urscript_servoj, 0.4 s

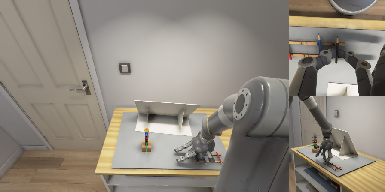R joints 8 17 -5 130 -7 38 -122, 447 -85 849, 0 0 -100, -13 99 0, 2, tips 0 -14 176, 30 118 163, 0 11 178, -30 119 162. Torso joints 689. Base. Camera 26 170 1574, 80 12 -59, 16 -99 0
servoj([0.1383, 0.2938, -0.0841, 2.2744, -0.1277, 0.6662, -2.1326])
rq_move(252)
set_thumb([0.000, -0.014, 0.176])
set_index([0.030, 0.118, 0.163])
set_middle([0.000, 0.011, 0.178])
set_ring([-0.030, 0.119, 0.162])
set_torso([0.689])
set_base([0.000, 0.000, 0.0000])

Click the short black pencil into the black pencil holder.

servoj([0.1373, 0.2625, -0.0855, 2.2671, -0.1456, 0.7135, -2.1410])
rq_move(255)
set_thumb([0.000, -0.003, 0.171])
set_index([0.030, 0.107, 0.171])
set_middle([0.000, -0.007, 0.170])
set_ring([-0.030, 0.106, 0.171])
set_base([0.000, 0.000, 0.0001])
